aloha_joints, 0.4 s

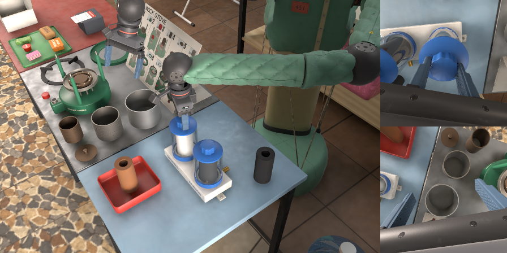R joints -11 99 19 119 -99 82 42, 642 -593 281, 32 -19 -93, -18 -97 13, 108. L joints 93 -7 -89 71 -88 91 -159, 747 -352 189, 0 0 -100, -85 -53 0, 43. Torso joints 669. Base. Camera 1513 -63 1002, -66 -23 -72, -28 96 -5
[1.615, -0.129, -1.556, 1.240, -1.539, 1.590, -2.781, 0.39, -0.198, 1.720, 0.337, 2.078, -1.720, 1.440, 0.730, 0.98, 0.669, 0.000, 0.000, 0.000]

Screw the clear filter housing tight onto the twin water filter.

[1.615, -0.130, -1.556, 1.237, -1.538, 1.592, -2.801, 0.70, -0.199, 1.720, 0.337, 2.077, -1.720, 1.439, 0.729, 0.98, 0.669, 0.000, 0.000, 0.000]
